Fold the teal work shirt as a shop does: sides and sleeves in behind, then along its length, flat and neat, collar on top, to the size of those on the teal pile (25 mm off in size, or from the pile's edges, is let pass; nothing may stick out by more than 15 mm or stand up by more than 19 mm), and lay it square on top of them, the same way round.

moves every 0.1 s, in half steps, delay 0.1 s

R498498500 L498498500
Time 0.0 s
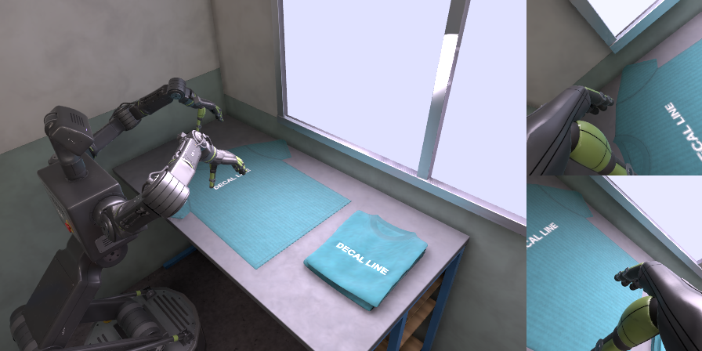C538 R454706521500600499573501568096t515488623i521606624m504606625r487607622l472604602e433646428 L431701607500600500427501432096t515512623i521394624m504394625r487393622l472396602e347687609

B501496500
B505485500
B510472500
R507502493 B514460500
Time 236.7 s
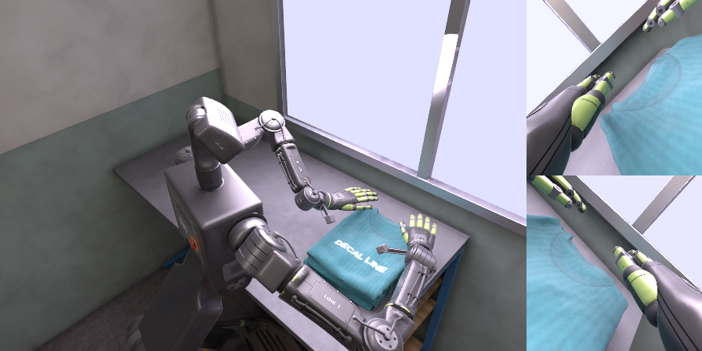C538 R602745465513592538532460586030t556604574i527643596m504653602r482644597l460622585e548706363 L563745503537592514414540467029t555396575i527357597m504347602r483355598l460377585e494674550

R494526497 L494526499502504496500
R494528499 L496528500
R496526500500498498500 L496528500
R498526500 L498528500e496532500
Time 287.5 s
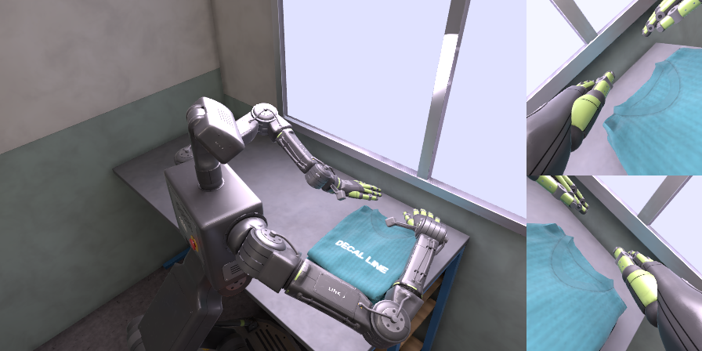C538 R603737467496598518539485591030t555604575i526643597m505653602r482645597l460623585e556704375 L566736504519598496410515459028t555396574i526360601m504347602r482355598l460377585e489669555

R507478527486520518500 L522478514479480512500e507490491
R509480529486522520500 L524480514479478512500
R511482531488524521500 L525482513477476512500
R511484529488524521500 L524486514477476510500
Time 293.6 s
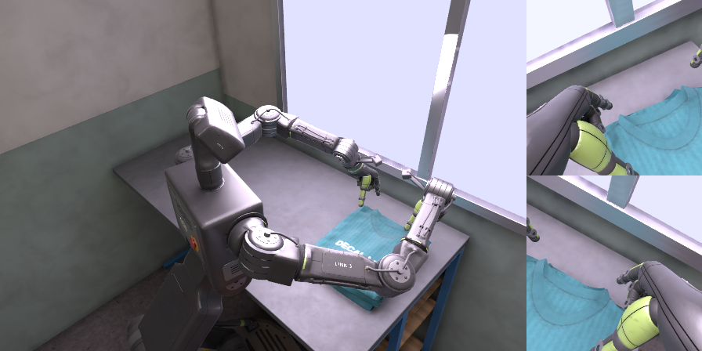C538 R608730480467594505567520571067t515491624i515602625m506543574r490540566l479539560e564696400 L578730510506594467430480431066t516509624i515399625m506457574r490460566l478461560e493669551

R501506514498490496500t500512502i500489502m500500499r500500499l500500499 L507506505504510502500t500494500i500504500
R501508514500488496500t500503500i500497500m500501500r500500501l500500499 L509506507504512500500t500489502i500508502m500500499r500500499l500500499
R501508512499488494500t500502499i500498499r500500501l501500500 L507508507504512500500t499495500i499504500m500499500r500500501l501500500
R501508512499490494500t500506499i500494499l500500501 L507508505504510502500t500497499i500505499r500500501
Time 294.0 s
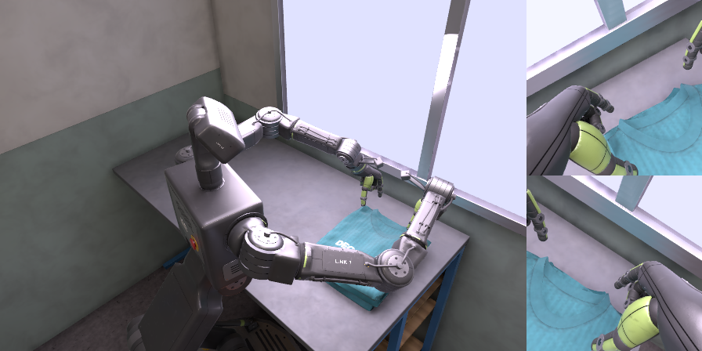C538 R610732483470595501562519576055t515499625i515594626m506544574r490540566l479539559e564696404 L580732511502595470425482437053t516500625i515407627m506457574r490460565l478461559e494671550

R503510512500490496500t500505501i500494501m500500499r500500499l500500499 L507508505504510500500t500502499i500498499
R503510512500490496500t501518500i501482500m500500497r500500497l500500498 L507510505504510500500t500486500i500511500m500500498r500500498l500500498
R501510510500492496500t500503500i500497500m500499500r499500500l501500500 L507510507504508500500t500495500i500504500m500501500r500500499l499500500e507500491
R501510508502494496500t500503499i500497499r500500501l500500501 L505510506504506500500t500491500i500507499m500500501e503498494
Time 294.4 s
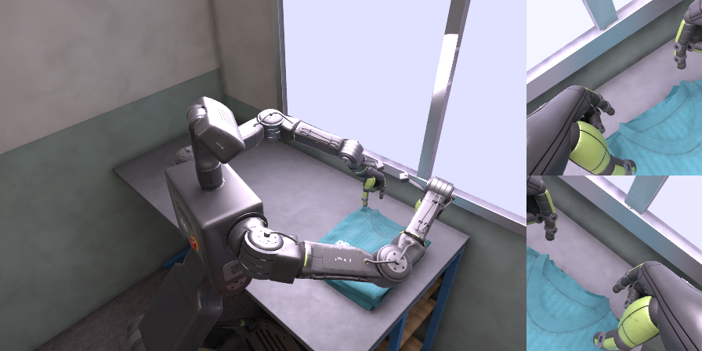C538 R611735485473596499556517581037t516511625i516581626m506544573r490540565l479539558e564696408 L582735513499596473420483442043t515493625i515414626m506456573r490460565l479461559e495672549

R501510508502496496500t499499499i499501499 L503508506504504498500t500495500i500504500m500500501l500500501e506510495
R501510508502498496500i500497499 L504510504504504498500t500482498i501516498m500500497r500499498l501500498e504514496
R501512506502498498500t500504500i500496500 L502512504502502498500t500497500i500504500m500500501r500500501l501500500e504510496
R500510504502498498500t500505500i500495500 L500512504502500498500t500498500i500502500m500500501
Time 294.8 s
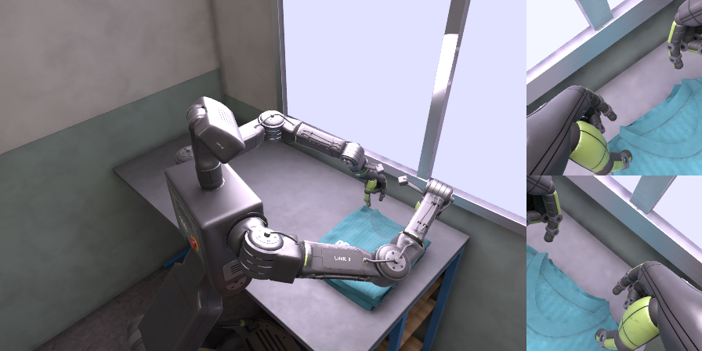C538 R612738487475597499554515583036t515511624i515580625m506543574r490540566l478539559e564697409 L584738514499597476418485445025t515481624i516426625m506456572r490459564l479461558e496673548

R500512504502500498500t501517498i501483498m500500498r500500498l500500498 L500512504502500498500
R500512504504500498500t500504500i500496500m500501500r499500500l501500500 L500514504502500496500t500501500
R500514502504500498500t500502500i500497500 L500514504502500496500t500494499i500507499m500500499r500500499
R500514502t499497501i499504501m500500501r500500501l500500501 L498514504502500498500t500497500i500503500m500500501r499500500
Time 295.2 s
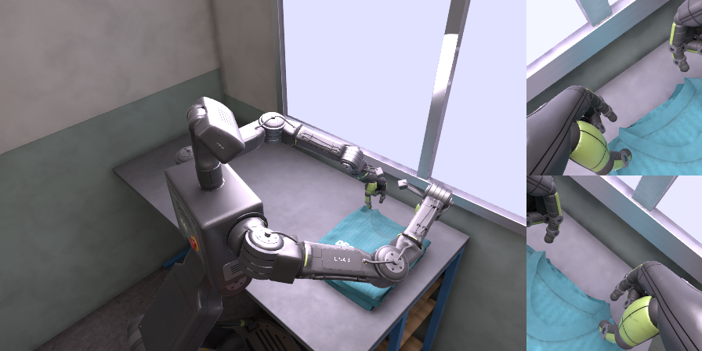C538 R613741488477597501554512583021t515521624i516571625m506544573r490540565l479539559e563699410 L585741515501597477418488444027t515483624i515424625m506456574r490460566l479461559e496675548

R500514502502500498500 L500514502502500498500t500491499i500508499m500500499r500500499l500500499
R498514502502500498500i500501500 L500516502502500498500t500501500i500499500m500500501r500500501l500500501
R498514500t500501500 L498514502t500501500
R498514500t500502500 L496514500i500498501
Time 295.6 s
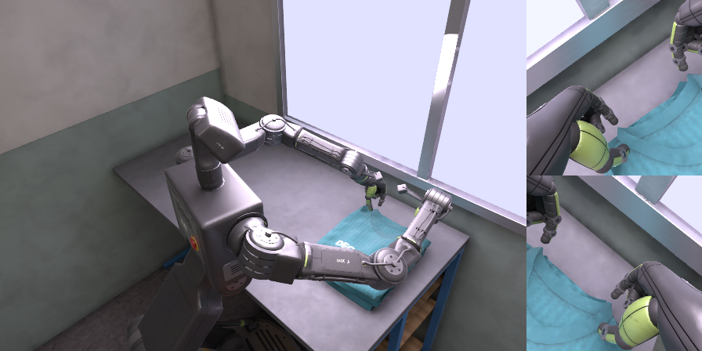C538 R613745488478597502554511583024t515519625i515573625m506543574r490540566l478539559e563701410 L585745515502597478418489444020t515478624i515429625m506457574r490460566l479461560e496677547

R496512500 L496512500
R496508500 L498510500l500500499
R498506500 L498506500
R498504500 L498504500
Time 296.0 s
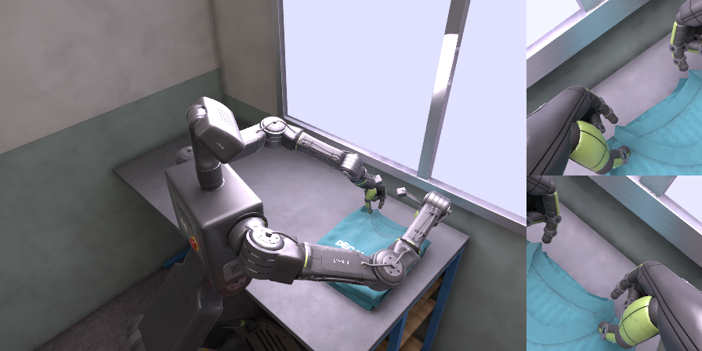C538 R613748488478597502554511583022t515521625i515573625m506543574r490540566l478539559e562702410 L585748515503597478418489444022t515479624i516428626m506457575r490460567l479461560e496679547

hold
hold
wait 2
R498498502496500502500 L498498502496500502500
R500500502492500505500 L498500504495500507500
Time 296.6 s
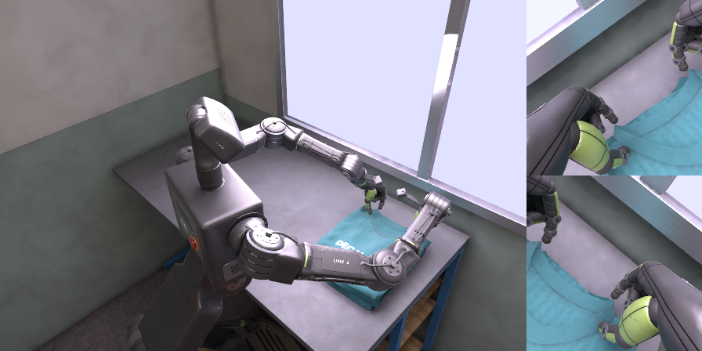C538 R613749488478597502554511583022t515521625i515573625m506543574r490540566l478539559e562703410 L585748515503597478418489444022t515479624i516428626m506457575r490460567l478461559e496679547

R500498502491500507500 L498500504493500509500
R498498502491500507500 L498500504493500509500
R498498502490500505500 L498500504495500509500
R498500502490500503500 L498500502495500509500
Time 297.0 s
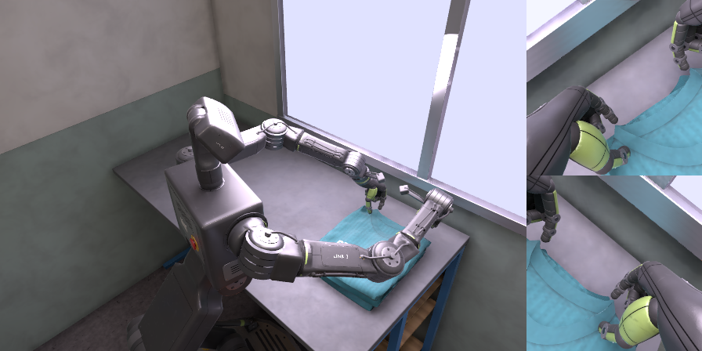C538 R614749488473596497554517583022t515521625i515573625m506543574r490540566l478539559e562700416 L585749516497596474418483445022t515479624i516428626m506457575r490460567l478461559e497680546

R498500500492500503500 L498498500495500507500
R498498500494500505500 L496498500494500505500
R498498500494500505500 L496498502496500504500
L498500502498500504500
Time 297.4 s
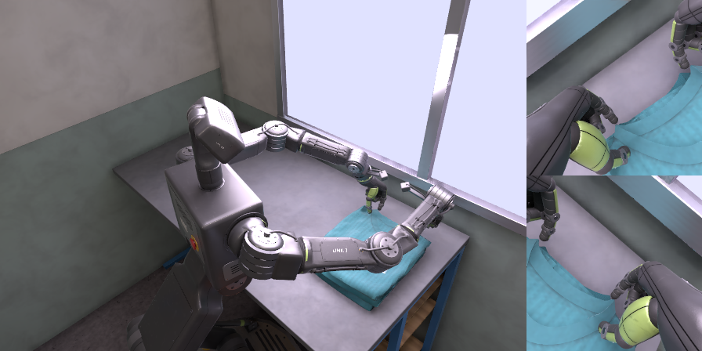C538 R614750489470595491553524581022t515521625i515573625m506543574r490540566l478539559e562697421 L585749516492595470420476446022t515479624i516428626m506457575r490460567l478461559e498681544

R498500500496500500500 L498500500498500502500
R498500498
Ri499500501 L498498502500500500500
hold
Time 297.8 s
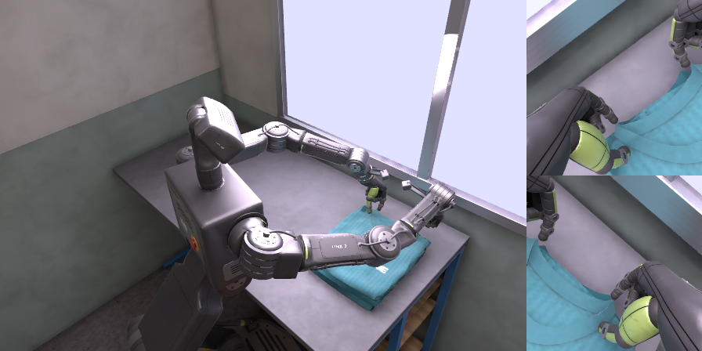C538 R614750489469594488552528581022t515521625i516572625m506543574r490540566l478539559e562696424 L585750516489594468420473446022t515479624i516428626m506457575r490460567l478461559e498682544

hold
Rt500501500i499500500 Li500502499
L496498498t500499500i500501499
R496500498t500502500i500497500 Lt500496501i500503500e506494495
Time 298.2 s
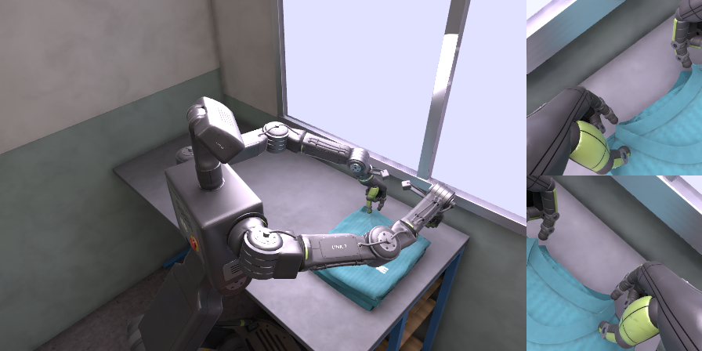C538 R614750489469594488552528581021t515522625i515572626m506543574r490540566l478539559e562696424 L585750516489594468420473446021t515479624i516429625m506457575r490460567l478461559e498682544

Rt500506499i501493499r500500499 Lt500492499i500508499m500500499r500500499
R494500497t501512497i502487497m500500497r500500497l501501498 L496496498t500496500i499503500
Rt502522494i503478493 L494500497t500494499i500505499
R494496497t501515496i502485496m500500497r500500497l501500497 Lt501485496i502514496m500500498r500500498l500500498
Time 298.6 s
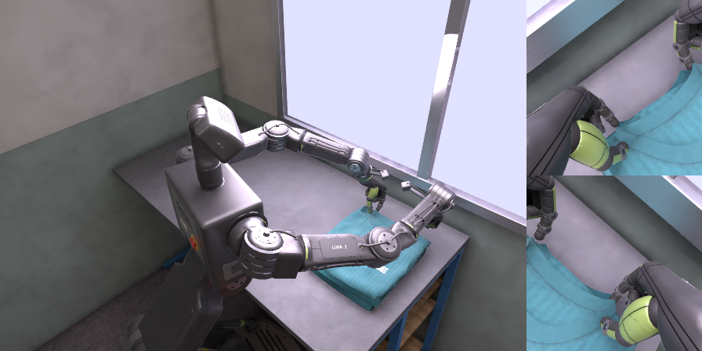C538 R614750488469594488552528581007t516530623i516561624m506543572r490540564l479540558e562696423 L585750516489594468420473446013t515473624i515434625m506457574r490460566l478461559e498681544

Ri501493498m500500497r500500497l500500498 Lt500497499i500503499m500500501r500499500l501500500
Rt500503500i500499501m500500497r500500497l500500498 Lt501492498i501508498m500500498r500499498l501500498
Rt500501500i500502501m500500497r500500497l500500498 Lm500500497r500500497l501499497
Rt499499501i499502502m500500497r500500497l501501498 Lt500497500i500503500r500500497
